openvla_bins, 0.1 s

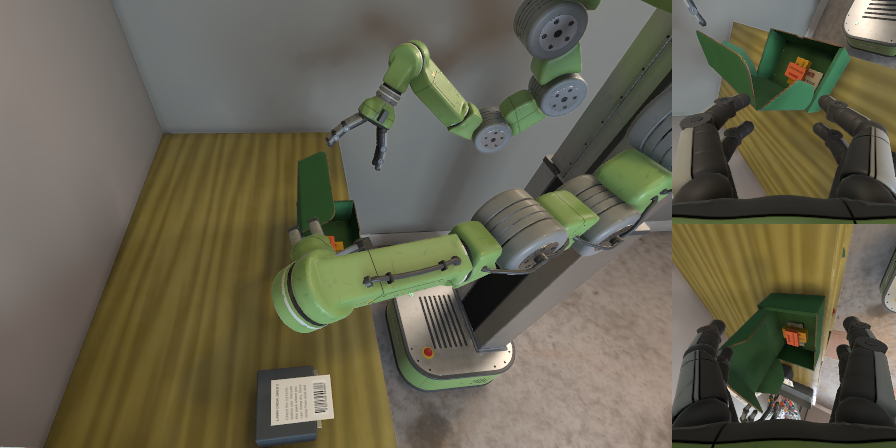R 50 -194 891, -49 77 42, 86 35 36, 126, tips 18 -74 147, 18 74 147, -18 74 147, -18 -74 146. L -34 55 625, -4 -8 100, 40 91 9, 75, tips 19 46 147, 18 -46 147, -18 -45 146, -18 45 146. Base. Camera 1546, 7 -65 -76

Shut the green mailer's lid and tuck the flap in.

122 135 134 127 129 127 255 128 128 128 128 128 128 128 128 128 128 128 128 126 125 132 128 128 128 152 128 128 128 128 128 128 128 128 128 128 128 128 128 128 128
